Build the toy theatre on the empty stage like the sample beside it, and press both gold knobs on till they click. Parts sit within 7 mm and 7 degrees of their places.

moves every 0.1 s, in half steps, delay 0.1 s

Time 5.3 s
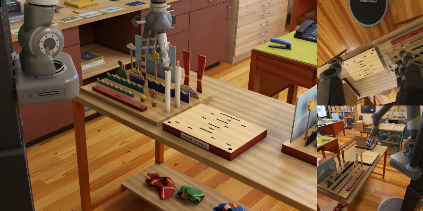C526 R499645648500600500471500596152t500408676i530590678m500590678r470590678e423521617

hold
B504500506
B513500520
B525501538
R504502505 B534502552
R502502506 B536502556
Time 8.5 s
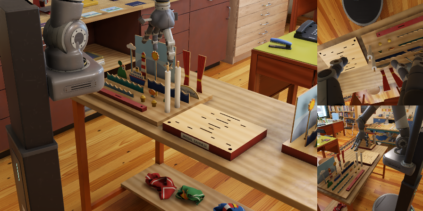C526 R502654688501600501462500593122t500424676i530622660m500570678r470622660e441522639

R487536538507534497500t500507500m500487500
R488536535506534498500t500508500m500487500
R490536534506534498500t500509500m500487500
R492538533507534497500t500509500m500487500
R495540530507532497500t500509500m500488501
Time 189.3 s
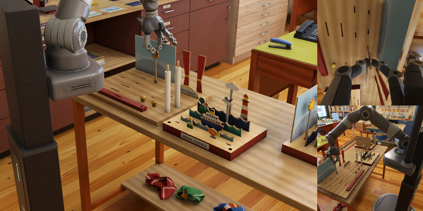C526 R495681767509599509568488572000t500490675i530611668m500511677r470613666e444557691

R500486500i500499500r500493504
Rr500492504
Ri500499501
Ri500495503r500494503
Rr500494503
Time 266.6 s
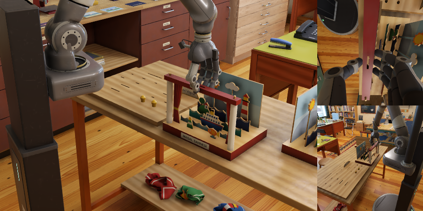C526 R539668634503600503568496574028t500467676i530519678m500519678r470518678e465530635

Rt500493500i500512500m500513500r500513500
Rt500497500
Rt500501500m500504500
Rt500504500
R499498498
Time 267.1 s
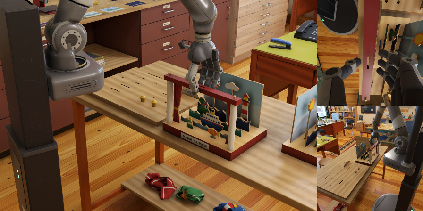C526 R539668634503600503568496574047t500462676i530532678m500532678r470532678e465530635

R496492495
R495482498
R494468502
R493458520t500508500i500492500m500492500r500491500
R488454544t500511500i500488500m500488500r500488500
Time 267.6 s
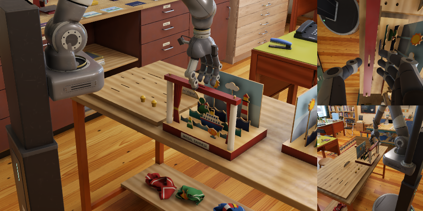C526 R538663634503600503568496574043t500465676i530532678m500532678r470532678e462529634

R484462567t500511500i500488500m500488500r500488500
R480480588502500499500t500510500i500495500m500495500r500494500
R480498599t500504500i500495500m500495500r500496500
R481514601502500499500t500504500
R481526603504500498500t500504499i500496499m500496499r500496499
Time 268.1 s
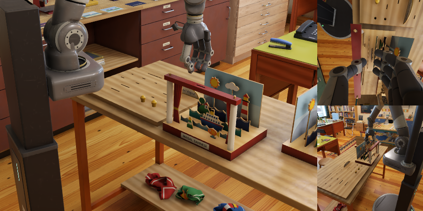C526 R533657656504600504568495573018t500478676i530519678m500519678r470519678e454526637

R482532600503500497500t500502500i500499500m500499500r500499500
R484536597505500496500t500504499i500497499m500497499r500497499
R483540596505502496500t500500501i500500501m500501500r500501500e507520549
R488546593505502496500m500501500e511526554
R497554588i500501500r500501500e521534556
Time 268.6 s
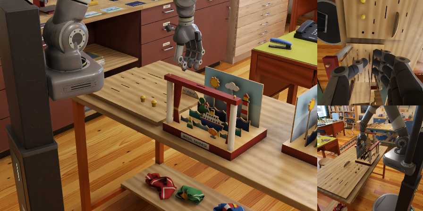C526 R528667684507600507568491573012t500481675i530517678m500517678r470517678e456530649

R504558585504500498500e528542558
R510560582504500498500
R511562584
R511564584
R512564583
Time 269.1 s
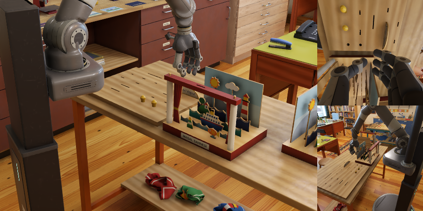C526 R529682705507599508568489572014t500480676i530517678m500518678r470517678e463543666

R514562581
R513558575503500497500
R512552566
R509542553
R507532538
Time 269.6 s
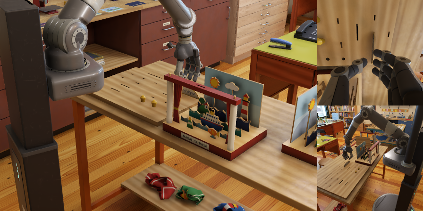C526 R532699727508599508568488572014t500480676i530517678m500518678r470517678e468560681

R506524521
R504516509
R501510502
hold
hold
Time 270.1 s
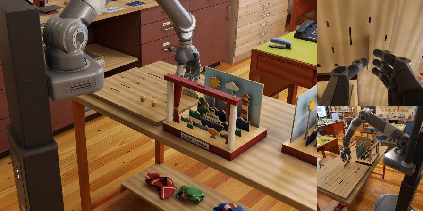C526 R533705733508599509568488572014t500480676i530517678m500518678r470517678e470567685

hold
hold
R502512499
R503526501
R503542501
R500550500
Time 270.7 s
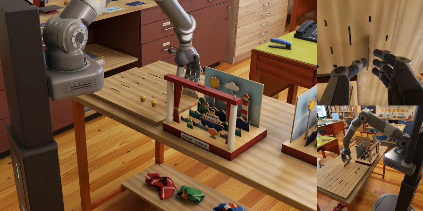C526 R533708733509599509568488572014t500480676i530517678m500518678r470517678e471569686

R499542498
R500524500500500500500
R500510500
hold
hold
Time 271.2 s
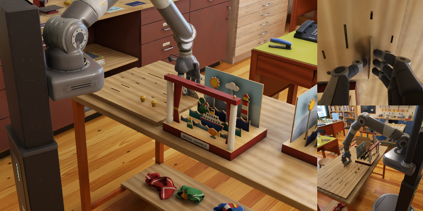C526 R533717733508599509568488572014t500480676i530517678m500518678r470517678e474575688

Rt500505499i500497500m500496500r500497500
Ri500496500r500496500
Rt500505500i500496500m500496500r500496500
Rt500505500i500496500m500495500r500496500
Rt500504500i500496500r500496500
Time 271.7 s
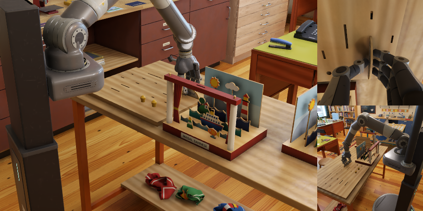C526 R533717733508599509568488572006t500485676i530514678m500514678r470514678e474575688

Rt500505500i500496500m500495500r500496500
Rt500501500i500500499m500499500r500501500
Rt500512495i500495498m500494498r500495498
Rt500523488i500489495m500488495r500489495
Rt500530482i500484493m500483492r500483493
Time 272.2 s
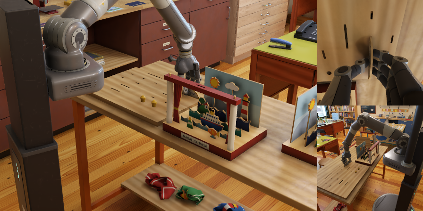C526 R533717733508599509568488572000t500488676i530511678m500511678r470512678e474575688

R500498500r500484493
R500492500t500529483i500484493m500483492r500483493
R500486500r500484493
R500478500
R500472500
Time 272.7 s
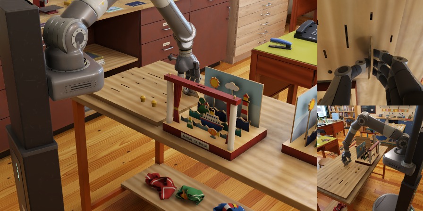C526 R533715733508599509568488572000t500489675i530511677m500511678r470511678e473574687

R500476500
R500486500
hold
hold
hold
R499490492
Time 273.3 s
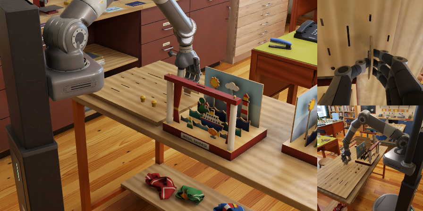C526 R533711733508599509568488572000t500489675i530511677m500511678r470511678e472571686

R497476482
R492456464
R488438449
R487426436
R487420430e471426451
